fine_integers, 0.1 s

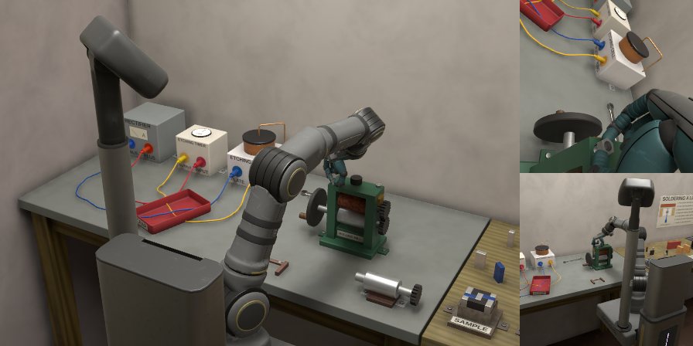R 515 14 163, 0 0 -100, 57 82 0, 2, tips 14 28 90, 15 48 91, 6 37 54. Base. Camera -874 -621 961, 76 46 -45, 51 -86 -1
51472,1401,16282,-9441,-29931,27,230,1404,2777,8999,1530,4827,9147,573,3706,5381,0,0,0

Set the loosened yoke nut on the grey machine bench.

51485,1384,16487,-8648,-30180,41,0,1547,3259,8795,1627,4183,8829,572,3704,5335,-3,-15,-3
